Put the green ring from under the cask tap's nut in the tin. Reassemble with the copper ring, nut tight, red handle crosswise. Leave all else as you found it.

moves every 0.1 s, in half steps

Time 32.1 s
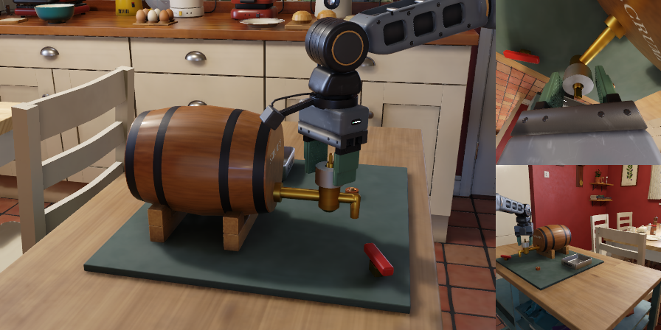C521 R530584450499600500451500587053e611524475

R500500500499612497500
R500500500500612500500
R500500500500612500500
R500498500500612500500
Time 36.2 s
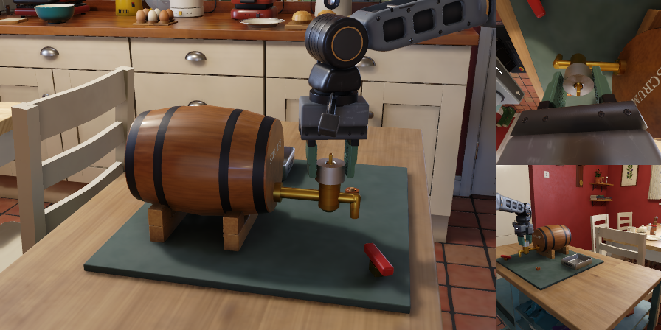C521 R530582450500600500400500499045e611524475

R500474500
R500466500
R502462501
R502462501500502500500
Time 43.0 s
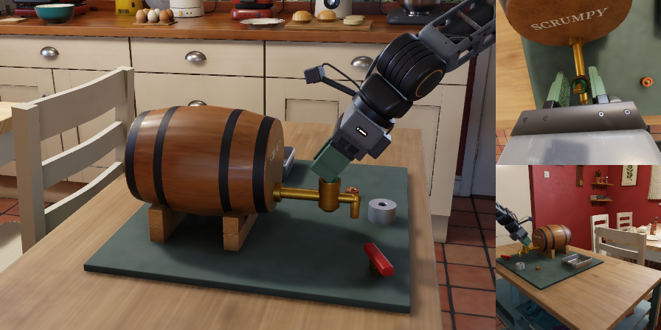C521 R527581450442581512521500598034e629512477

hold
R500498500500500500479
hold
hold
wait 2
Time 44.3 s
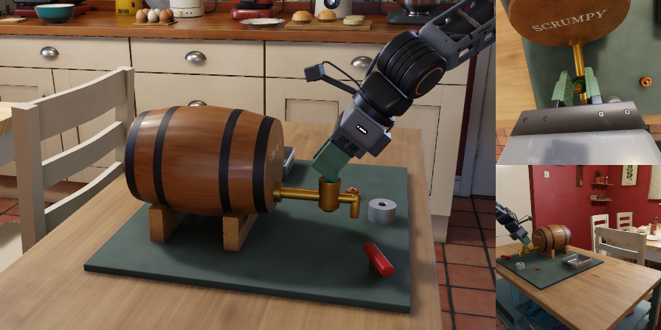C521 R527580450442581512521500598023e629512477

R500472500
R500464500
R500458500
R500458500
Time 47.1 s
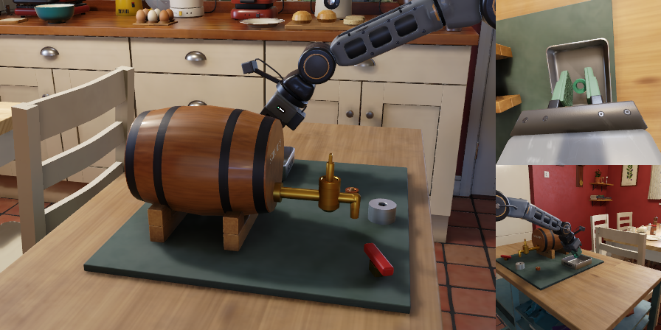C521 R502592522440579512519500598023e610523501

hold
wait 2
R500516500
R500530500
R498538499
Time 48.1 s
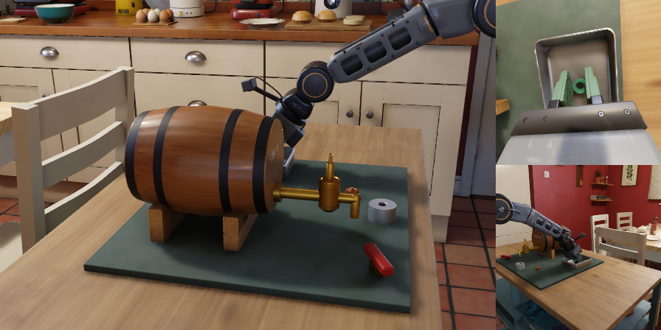C521 R502602522441580511519500598023e607526501

R500512500
R500506500
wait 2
R500504500500500500510
R500504500500500500508
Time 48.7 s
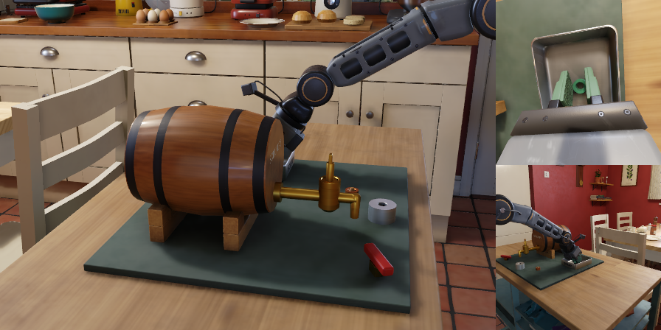C521 R502603522440580511519500598023e607527501

hold
hold
R500498500
hold
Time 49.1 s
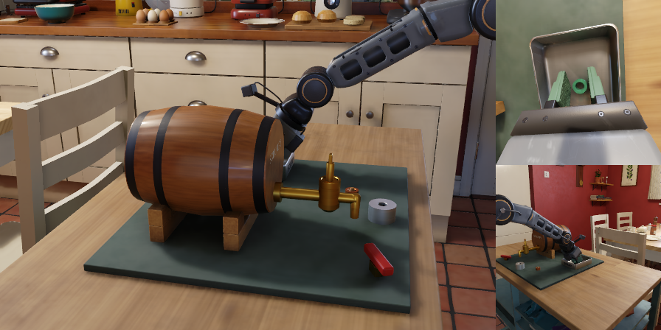C521 R502604522441580511519500598031e607527501

R500488500500500500505
R500472500
R502452501
R503438499
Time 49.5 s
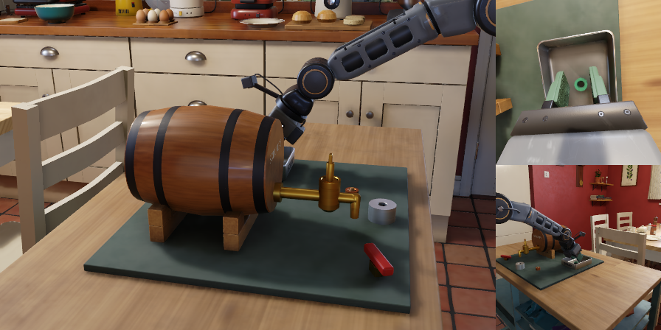C521 R502598522441580511519500598036e608525501

R512440491500498500510
R526460480501496498500
R546482465501494498500
R566500451499490497500
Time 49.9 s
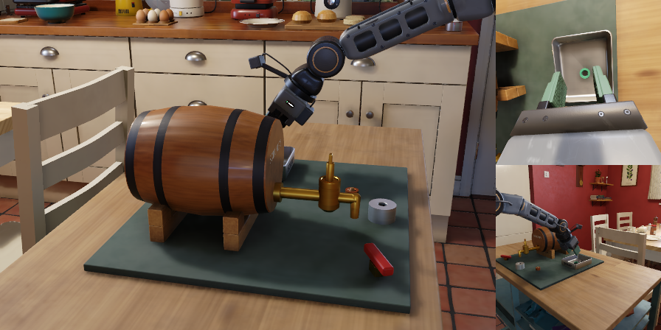C521 R506589519441580510517500598046e616519499

R578508441499488497500
R582512436499488496500
R582512436499488496500
R584512436499488496500
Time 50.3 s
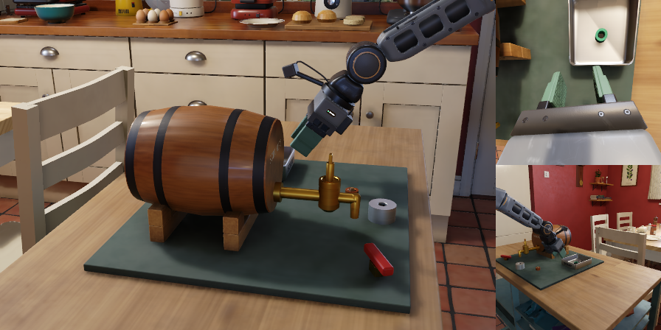C521 R525591504442581505508500600046e629511494

R583512438499488496500
R579512439499490497500
R570510446499490497500
R558508457501492496500
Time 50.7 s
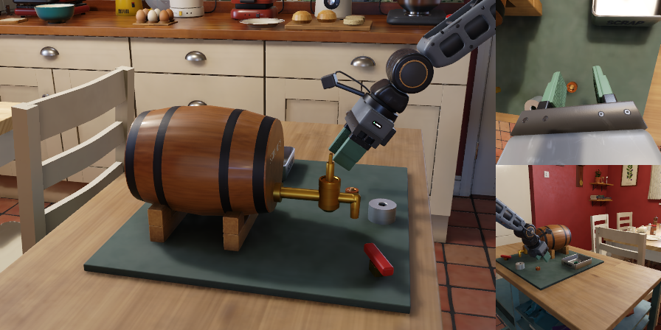C521 R542593492443582500500500600046e642507491

R541506468501494498500
R524504479499496497500
R512502489
hold
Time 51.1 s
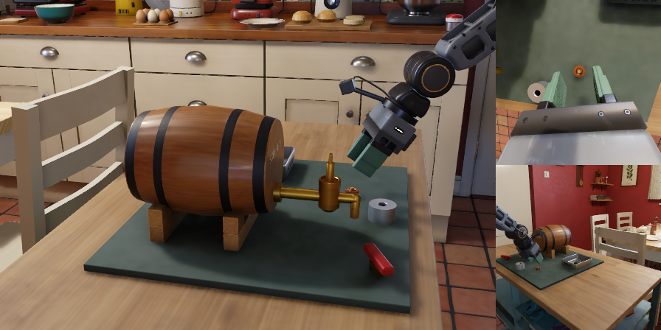C521 R548594487444583498497500600046e647506490

hold
R500500500
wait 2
R492512499500500500488
R483522500
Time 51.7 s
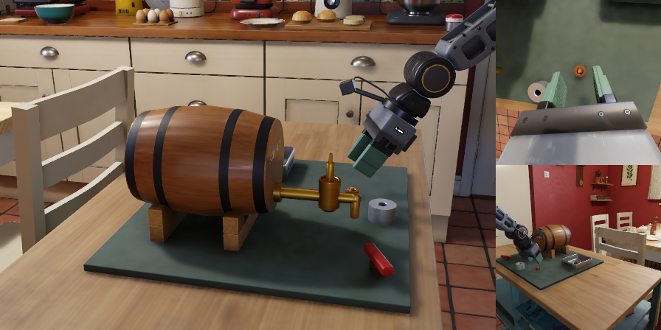C521 R548595487445583498497500600046e646506490

R477530500
R478532501
R484532498
R490526499
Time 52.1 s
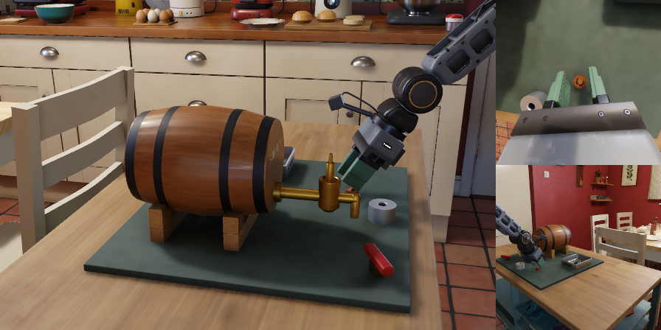C521 R544602487445583498497500600034e638508490

R494520500
R496514501
hold
hold
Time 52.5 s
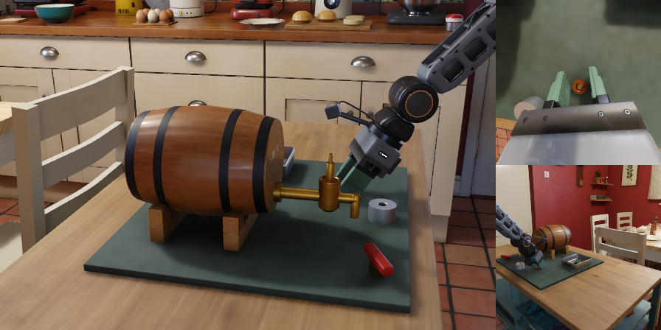C521 R543605487445583498497500600034e635509490

R502500501500500500479
hold
hold
hold
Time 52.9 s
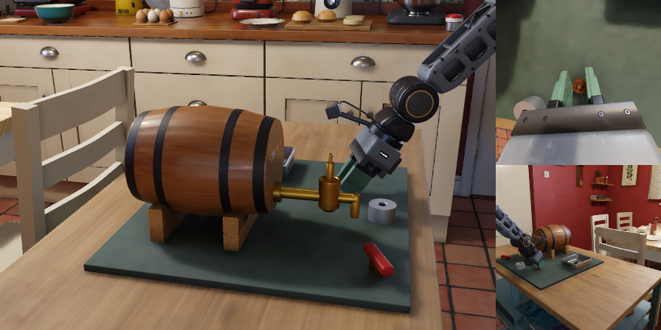C521 R543605487445583498497500600023e635508490

hold
hold
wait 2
R500492500
R500484500
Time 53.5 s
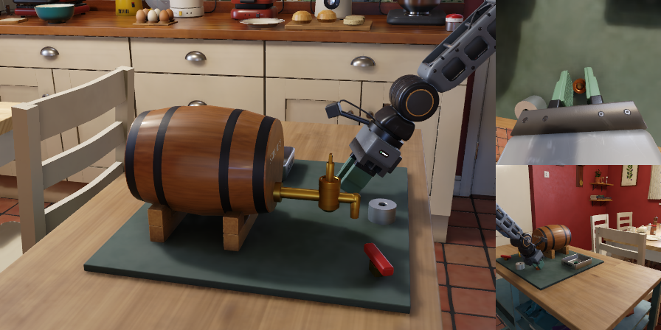C521 R543604487445583498497500600022e636508490

R500476500
R500470500
R500466500
R500464500
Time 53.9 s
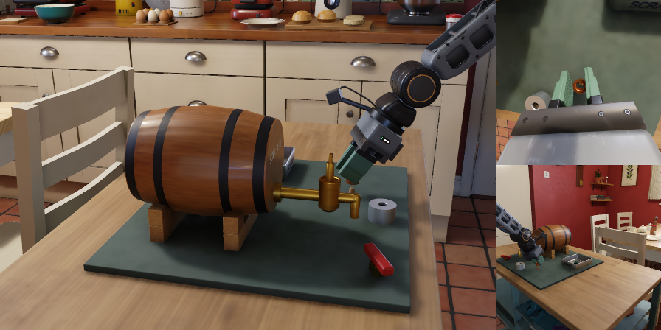C521 R543597487445583498497500600022e639507490

R498454495500504500500
R496440488500508500500
R487426470500510500500
R479420452500512500500
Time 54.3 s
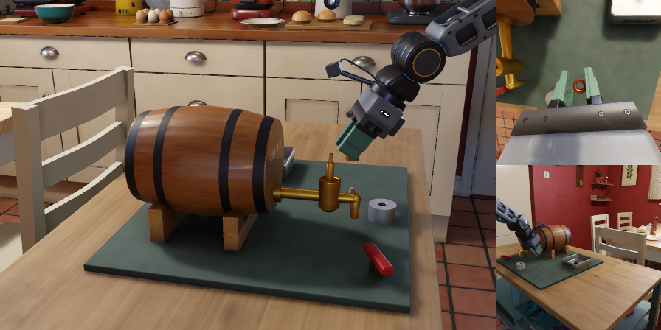C521 R541584482445583501503500600022e645506490

R474418442500512500500
R472422435500512500500
R468434427500514500500
R465452420499514502500
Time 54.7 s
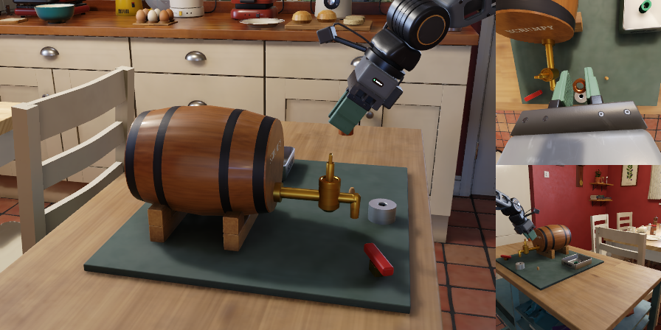C521 R534568468445583508513500599022e643507486

R463474417499512502500
R466492422500510500500
R472504439500508500500
R479510457500506500500
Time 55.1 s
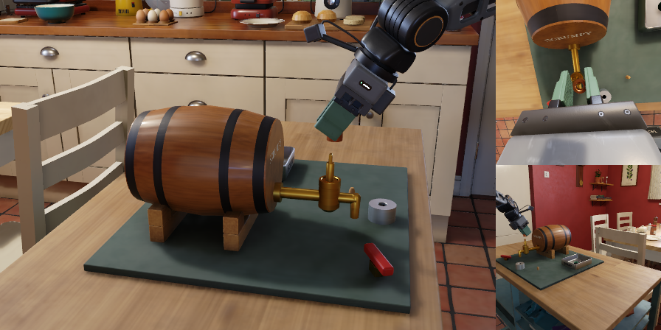C521 R528567453445583512520499598022e633510480

R489514477
R495514490497502501500
R501508498
R502504501500500500500
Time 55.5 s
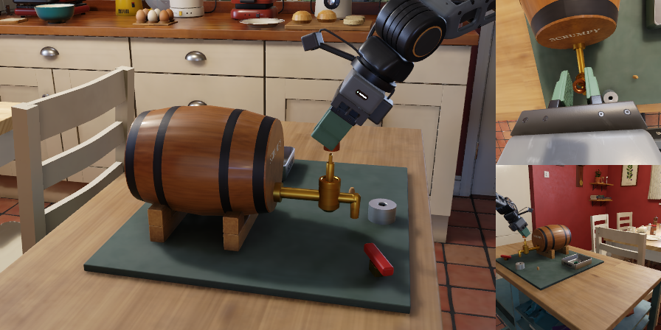C521 R527569450445583512522500598022e631511478

hold
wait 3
R497502501
R497506501
R500510500
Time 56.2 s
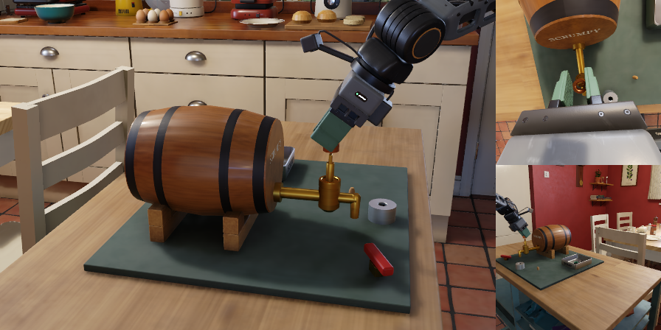C521 R527570450445583512521500598022e630512478

R500512500
R500512500
R500510500
R500510500
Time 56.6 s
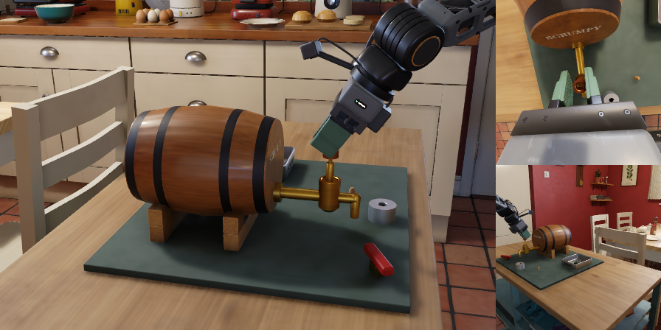C521 R527572450445583512521500598022e630512478

R500512500
R500512500
R500510500
R500510500
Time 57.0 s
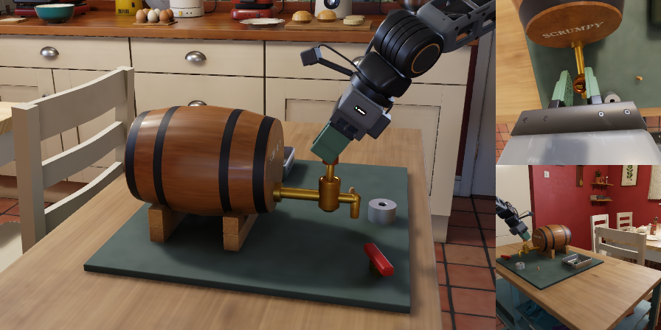C521 R527575450445583512521500598022e629512477

R500510500
R500510500
R500512500
R499512502
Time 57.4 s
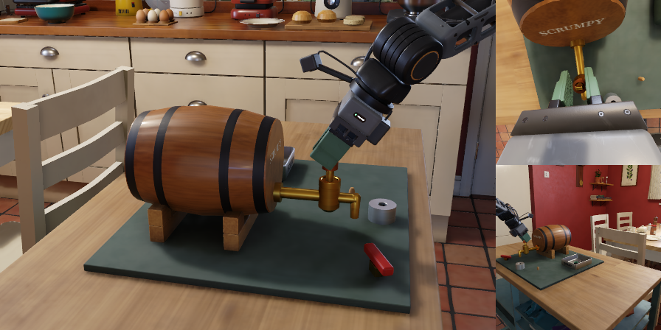C521 R527577450445583512521500598022e629512477

R499510502
R500510500
R500510500
R500510500
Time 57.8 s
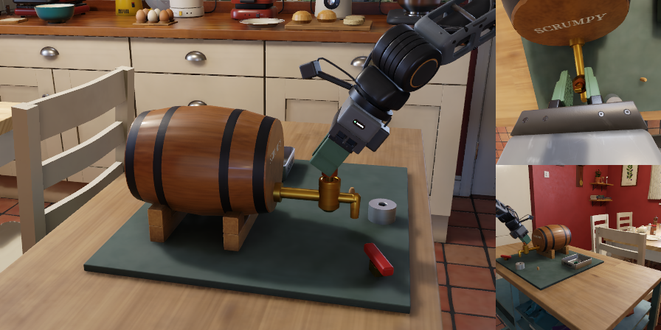C521 R527579450445583512521500598022e628513477

R500510500
R500512500
hold
R500504500
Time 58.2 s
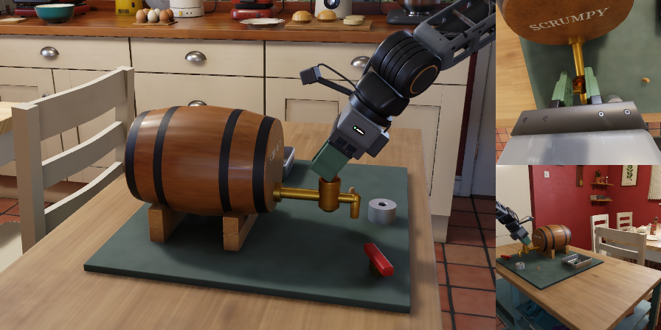C521 R527582450445583512521500598022e628513477

hold
hold
R500502500500500500510
R499500502500500500509
hold
